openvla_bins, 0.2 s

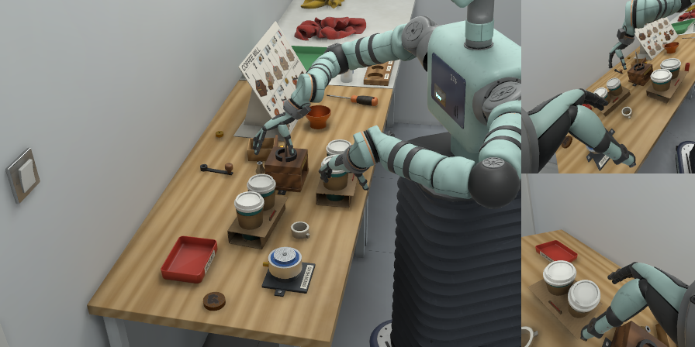R 37 -60 1927, 0 98 21, -98 -5 21, 81, tips 12 -11 103, 17 87 105, 3 89 105. L 204 19 1662, 25 62 74, 84 24 -48, 81, tips 12 11 103, 18 -89 104, 3 -90 105. Base. Camera 1182, -6 -84 -54

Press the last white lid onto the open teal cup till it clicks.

146 107 150 114 116 122 255 128 128 128 128 128 128 128 128 128 128 128 128 128 128 128 255 128 128 128 128 128 128 128 128 128 128 128 128
